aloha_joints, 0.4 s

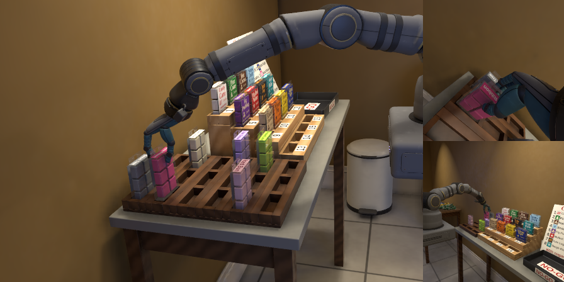R joints -24 67 0 43 -25 39 42, 675 236 902, 0 0 -100, 100 -4 0, 20, tips 13 23 104, 18 56 105, 3 57 105. Torso joints 572. Base. Camera 208 1090 1259, 35 -88 -32, -94 -34 -10
[-0.421, 1.168, -0.003, 0.752, -0.439, 0.676, 0.732, 0.25, 0.013, 0.023, 0.104, 0.018, 0.056, 0.105, 0.003, 0.057, 0.105, 0.572, 0.000, 0.000, 0.000]

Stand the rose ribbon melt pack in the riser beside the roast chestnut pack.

[-0.523, 1.022, -0.151, 0.829, -0.443, 0.912, 1.093, 0.07, 0.014, 0.034, 0.101, 0.017, 0.049, 0.103, 0.003, 0.052, 0.104, 0.572, 0.000, 0.000, 0.000]
